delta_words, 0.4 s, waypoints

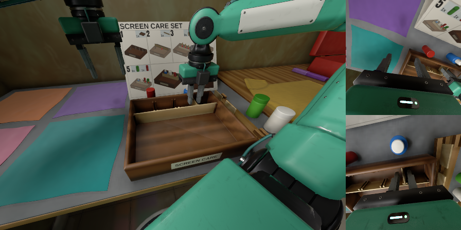R 77 226 352, 0 100 0, 97 0 23, 22. L -186 121 338, 0 100 -1, 92 0 39, 66. Base. Head -36 40. Camera 279, 0 65 76, 100 0 0

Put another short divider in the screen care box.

R right 3 up 35 near 2 tipaway 0 L right 0 ccw 1
